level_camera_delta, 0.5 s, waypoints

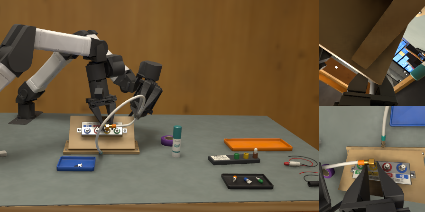R -141 355 1177, 20 98 -8, -94 17 -30, 22. L -51 316 1175, -3 6 -100, 90 44 0, 6. Camera 1255, 1 23 97, 100 -5 0

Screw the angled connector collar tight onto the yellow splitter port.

R493495499533447474500 L500500500500500500499
